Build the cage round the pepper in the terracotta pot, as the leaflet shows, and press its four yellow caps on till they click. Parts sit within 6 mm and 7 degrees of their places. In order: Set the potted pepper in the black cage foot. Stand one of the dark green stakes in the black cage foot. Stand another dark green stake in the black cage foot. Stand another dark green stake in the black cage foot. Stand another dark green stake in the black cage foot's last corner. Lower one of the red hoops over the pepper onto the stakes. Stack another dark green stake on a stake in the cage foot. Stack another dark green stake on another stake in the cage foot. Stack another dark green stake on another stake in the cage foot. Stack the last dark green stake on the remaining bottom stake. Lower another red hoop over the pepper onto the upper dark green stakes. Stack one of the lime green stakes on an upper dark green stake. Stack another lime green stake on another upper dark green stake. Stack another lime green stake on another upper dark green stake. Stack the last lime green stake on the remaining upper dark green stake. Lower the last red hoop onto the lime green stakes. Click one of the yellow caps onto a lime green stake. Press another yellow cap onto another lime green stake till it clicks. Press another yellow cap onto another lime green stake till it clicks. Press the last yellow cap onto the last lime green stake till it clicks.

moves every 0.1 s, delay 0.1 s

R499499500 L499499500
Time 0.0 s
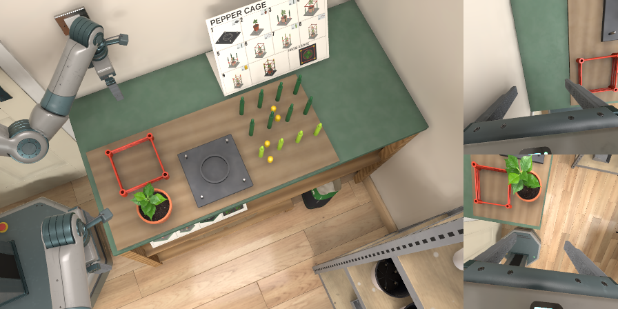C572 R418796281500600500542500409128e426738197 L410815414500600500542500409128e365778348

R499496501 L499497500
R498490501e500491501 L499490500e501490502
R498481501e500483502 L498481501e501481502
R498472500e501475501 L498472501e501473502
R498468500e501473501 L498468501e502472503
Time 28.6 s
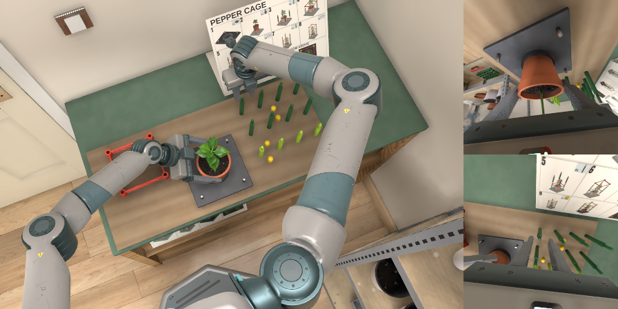C572 R516819403500600500592500539040e576716354 L495832350570571510486500599109e402752278

R499508498
R499518498
R498531498
R497537499 L500499499
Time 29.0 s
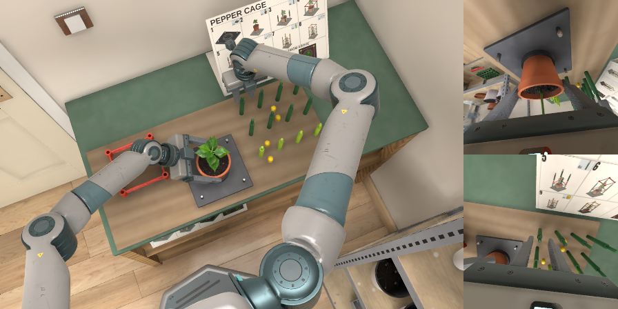C572 R516823403500600500592500539040e575717354 L495831350570571510486500599109e402752278

R498533499500500500500 L500501498
R499523499 L500504498
R500510499
hold
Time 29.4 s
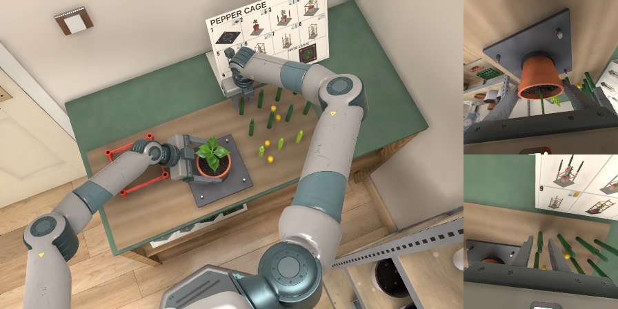C572 R515835404500600499592500539040e571723354 L495833351570571510486500599109e403753277

R500499498 L499499498
R500499498500500500460 L500500498500500500519
hold
hold
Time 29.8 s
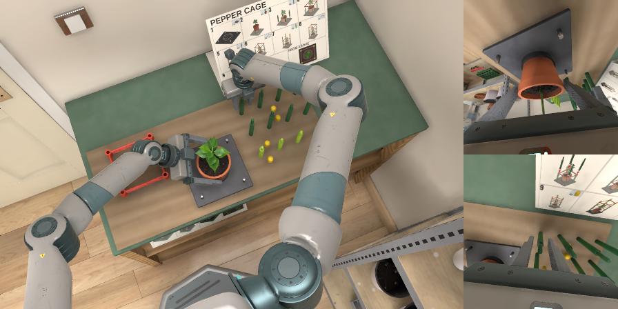C572 R515835403500600500592500539022e570724354 L495833350570571510486500599128e403754277

hold
L498498498
L493493497
R499497499 L486485497
R499491499 L474473496e471482499
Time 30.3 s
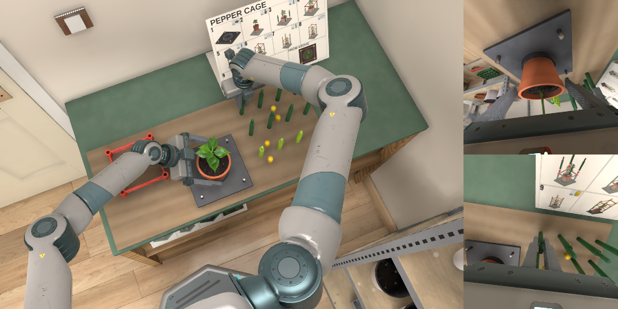C572 R515835403500600499592500539015e570724354 L495833350570571510486500599128e403754277

R499482498 L463464494e461475498
R499470497 L451467495502504502500
R495462494 L447477495503509505500
R485459485501498500500 L450488497504514508500
